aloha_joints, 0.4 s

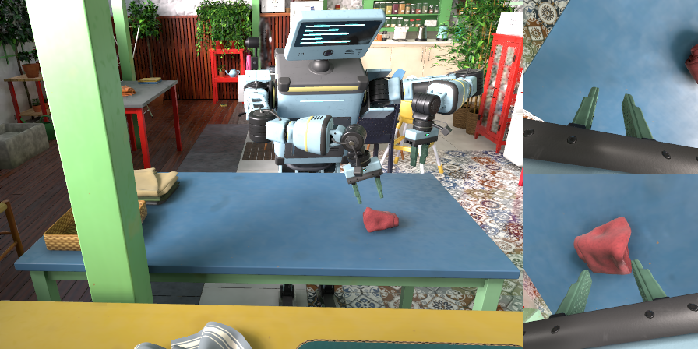R joints 111 3 -88 70 89 -72 72, 548 98 100, 3 31 -95, -8 -95 -31, 58. L joints 145 69 -118 129 -83 84 -98, 387 313 154, 0 1 -100, 42 -91 -1, 35. Torso joints 406. Base. Camera 1696 -282 663, -92 3 -38, 3 100 -2
[2.536, 1.201, -2.051, 2.253, -1.445, 1.458, -1.707, 0.32, 1.929, 0.050, -1.531, 1.227, 1.552, -1.262, 1.248, 0.53, 0.406, 0.000, 0.000, 0.000]

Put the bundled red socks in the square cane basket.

[2.536, 1.200, -2.052, 2.253, -1.445, 1.458, -1.706, 0.32, 1.895, 0.045, -1.541, 1.216, 1.529, -1.235, 1.240, 0.53, 0.406, 0.000, 0.000, 0.000]
